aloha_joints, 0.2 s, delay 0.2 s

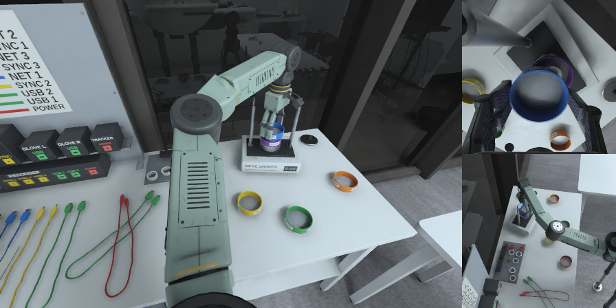R joints -2 106 94 57 74 96 87, 802 -295 932, -1 0 -100, 61 -79 -1, 80. Torso joints 618. Base. Head -12 42. Camera 238 -17 1355, 73 -15 -67, -21 -98 0
[-0.042, 1.850, 1.635, 1.003, 1.289, 1.676, 1.517, 0.67, 0.618, 0.000, 0.000, 0.000, -0.210, 0.732]

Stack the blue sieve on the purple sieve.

[0.045, 1.835, 1.657, 0.835, 1.317, 1.686, 1.601, 0.62, 0.618, 0.000, 0.000, 0.000, -0.209, 0.732]
